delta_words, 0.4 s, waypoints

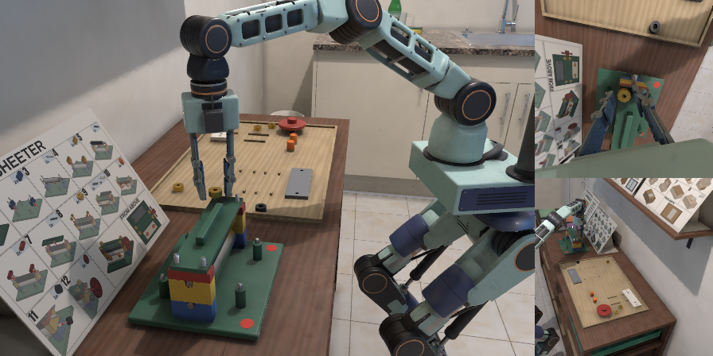R -104 401 794, 0 100 -1, 97 0 24, 37. Base. Camera 548, 0 44 90, 100 1 0

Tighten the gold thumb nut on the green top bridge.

R right 0 ccw 54 tipleft 1 B500500500
